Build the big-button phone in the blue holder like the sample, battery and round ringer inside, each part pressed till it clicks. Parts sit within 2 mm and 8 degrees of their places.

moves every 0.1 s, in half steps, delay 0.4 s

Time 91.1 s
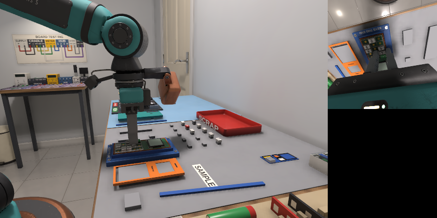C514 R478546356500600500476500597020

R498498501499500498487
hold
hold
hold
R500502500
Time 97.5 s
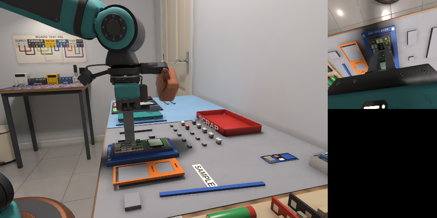C514 R476543351500600500476500597014

R498504501
R498510501
R498514501
R497512499
hold
R497502499500500500506
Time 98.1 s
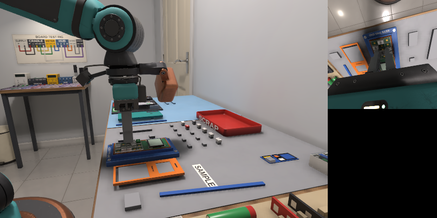C514 R476544351500600500476500597014

hold
R500498500
hold
hold
hold
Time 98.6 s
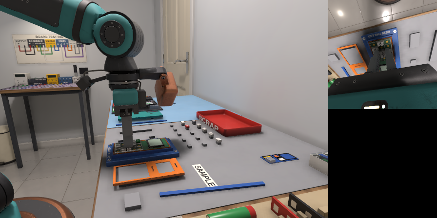C514 R476546351500600500476500597020

R498494501
R498490501
R498488501
hold
R497496499
hold
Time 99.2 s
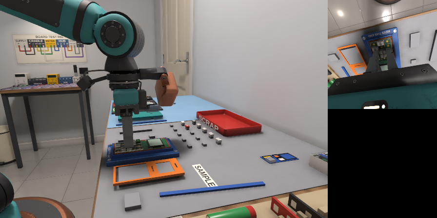C514 R477546351500600500476500597020

R497498499500500500487
hold
hold
hold
R498502501
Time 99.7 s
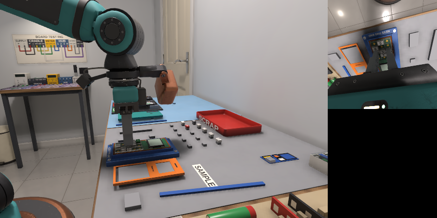C514 R476545351500600500476500597014

R498506501
R497512499
R497516499
R497516499
hold
hold
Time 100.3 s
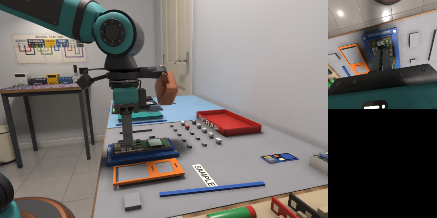C514 R476546351500600500476500597005

R498500501
R502486503
R520482523
R541482545500500500521
R564490568
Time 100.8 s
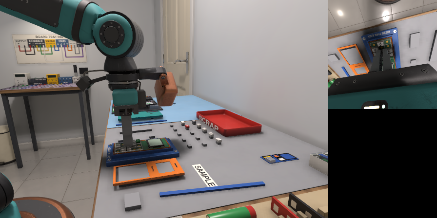C514 R476546351500600500476500597005

R575494582
R581496588
R582498590
R581500588
R581502588
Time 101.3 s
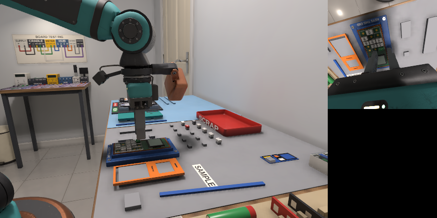C514 R486544361500600499476500597026

R580504586
R578508583
R565512570
R549514554
R526510529
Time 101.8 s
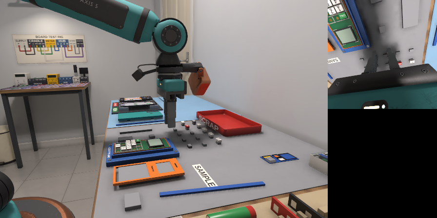C514 R505544381499600499476501597026

R510504512
hold
hold
R499508498
R499516498
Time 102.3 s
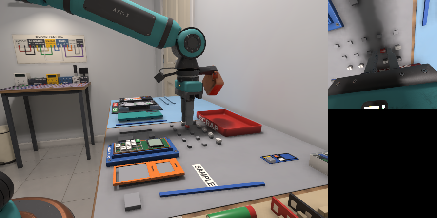C514 R515547392500600499476500597026

R497518499
hold
hold
hold
R500498500500500500487
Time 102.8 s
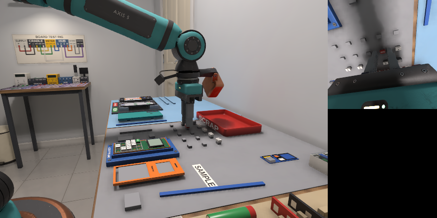C514 R515549392500600500476500597026

hold
hold
hold
hold
hold
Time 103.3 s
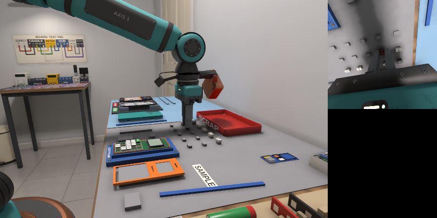C514 R515550392500600500476500597014

R497488499
R495478496
R483468478
R466466455
R447470429
R436478415
R430486407
R429490405
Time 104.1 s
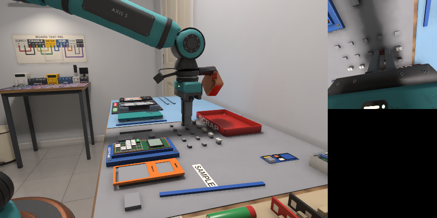C514 R513546389500600500476500597014

R428492404
R428494404
R430496407
R433500412
R444504424
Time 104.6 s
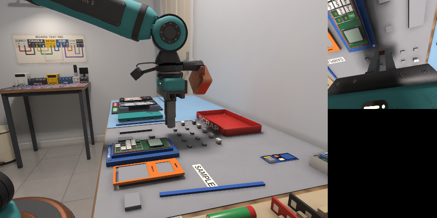C514 R498543369500600500476500597014

R456504440
R473504465
hold
hold
hold
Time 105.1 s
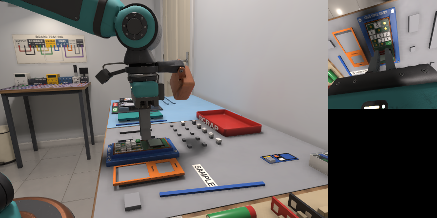C514 R485543350500600500476500597014

R498504501
R498510501
R497514499
R497512499
hold
R500500500499500498506
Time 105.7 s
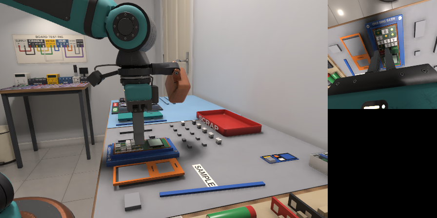C514 R483544348500600500476500597014

R500498500
hold
hold
hold
hold
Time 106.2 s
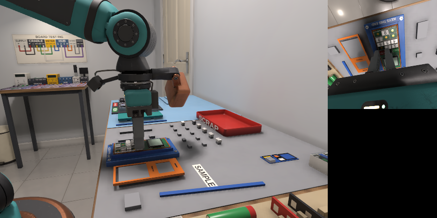C514 R483546348500600500476500597020

R498494501
R498490501
R498488501
hold
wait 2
R497498499502500499487
